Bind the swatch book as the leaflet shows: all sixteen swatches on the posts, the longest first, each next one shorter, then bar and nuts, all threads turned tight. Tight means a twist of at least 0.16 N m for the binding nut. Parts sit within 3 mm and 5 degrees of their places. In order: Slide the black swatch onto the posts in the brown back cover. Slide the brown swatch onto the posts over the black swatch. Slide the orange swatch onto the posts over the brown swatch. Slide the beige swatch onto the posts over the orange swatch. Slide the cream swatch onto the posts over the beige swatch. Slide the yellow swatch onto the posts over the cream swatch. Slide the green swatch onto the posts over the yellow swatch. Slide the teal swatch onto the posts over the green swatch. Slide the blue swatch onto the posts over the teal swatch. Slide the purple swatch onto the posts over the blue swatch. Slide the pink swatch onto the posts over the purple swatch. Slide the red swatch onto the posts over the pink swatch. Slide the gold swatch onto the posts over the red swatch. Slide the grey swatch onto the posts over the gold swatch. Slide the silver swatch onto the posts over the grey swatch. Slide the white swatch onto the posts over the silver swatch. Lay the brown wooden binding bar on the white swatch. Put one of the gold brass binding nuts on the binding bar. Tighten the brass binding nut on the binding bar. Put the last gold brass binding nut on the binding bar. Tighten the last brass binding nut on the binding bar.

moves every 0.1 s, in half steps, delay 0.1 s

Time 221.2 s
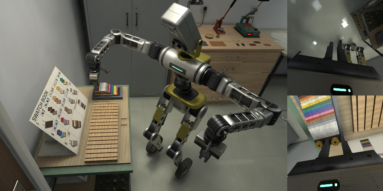C540 R432703509500600500515500401035e460644575 L572685370500600500429500570014e637642400

R500498500500380500500
R500500500500382500500
R500502500500382500500e502496504
R500500500498380499500
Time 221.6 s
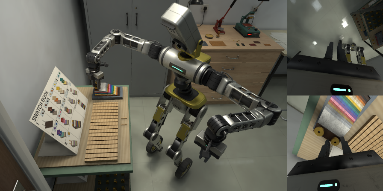C540 R432703509500600500586500449035e460644576 L572685370500600500429500570014e637642400

R500498500498380499500
R500500500500380500500
R500502500502380501500
R500500500500380500500e500496497
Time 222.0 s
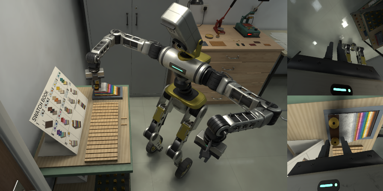C540 R432703509500600500593500536035e460644576 L572685370500600500429500570014e637642400

R500500500500382500500
R500498500500382500500
R500500500500380500500
R500500500500380500500
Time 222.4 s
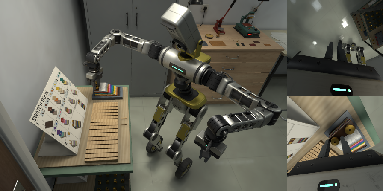C540 R432703509500600500531500595035e460644576 L572685370500600500429500570014e637642400

R500500500500380500500e500494497
R500500500500384500500
R500500500500398500500
R499502502503418500500
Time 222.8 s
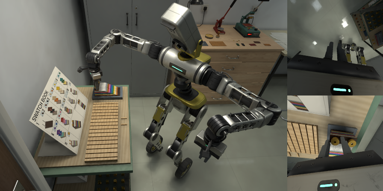C540 R432703509500600500448500585035e460644576 L572685370500600500429500570014e637642400

R500500500500452500500
R500498500500482500500
R500500500
hold
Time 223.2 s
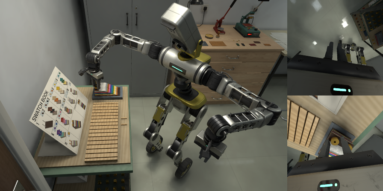C540 R432703509500600501424500566035e459644575 L572685370500600500429500570014e637642400

R500500500500506500483
R500500500500534500500
R500500500500566500500
R500500500500594500500
